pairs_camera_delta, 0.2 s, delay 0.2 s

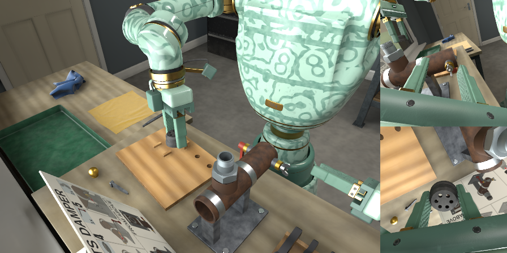R -30 23 596, 9 88 46, 47 37 -80, 41. L 269 91 565, -71 -41 58, 61 4 79, 47. Base. Camera 609, -5 -79 -62

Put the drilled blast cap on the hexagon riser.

R: position x=+73 y=-1 z=-71 rotation rx=+4.6 ry=-22.7 rz=-11.8 grip=-40 | L: position x=+0 y=+0 z=+0 grip=+1 | base forward=+0 left=+0 turn_left=+0.0
